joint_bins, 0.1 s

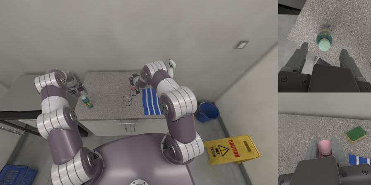R joints -10 41 43 72 0 -33 0, 647 -89 239, 82 14 -55, 17 -99 0, 31. L joints 15 65 6 64 0 40 0, 587 334 193, 9 3 -100, 26 -96 0, 74. Torso joints 924. Camera 15 -13 937, 56 -11 -82, -20 -98 0

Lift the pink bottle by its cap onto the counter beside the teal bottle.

127 125 128 130 129 129 128 0 128 126 128 130 128 128 128 201 128
